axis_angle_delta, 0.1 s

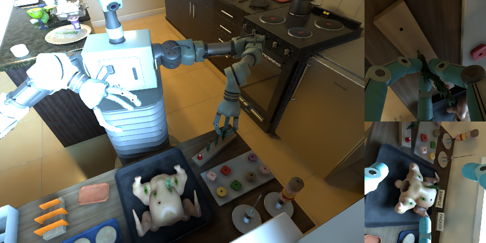R 397 42 281, 28 74 -62, 89 4 45, 100, tips 0 -58 147, 50 29 147, -50 29 147. L 365 390 72, 30 -15 -94, 82 55 17, 11, tips 0 13 147, 12 -7 147, -12 -7 147. Base. Camera 883 160 739, -67 7 -74, 15 99 -4

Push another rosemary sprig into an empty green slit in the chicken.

right position: 0.0 0.0 0.0; gripper: 10.0; thumb: 0.0 -0.1 0.0; index: 0.0 0.0 0.0; middle: 0.0 0.0 0.0
left position: 0.0 0.0 0.0; gripper: 0.0; thumb: 0.0 -0.9 -0.5; index: -1.1 0.6 -0.7; middle: 1.1 0.7 -0.7
base: 0.0 0.0 0.0
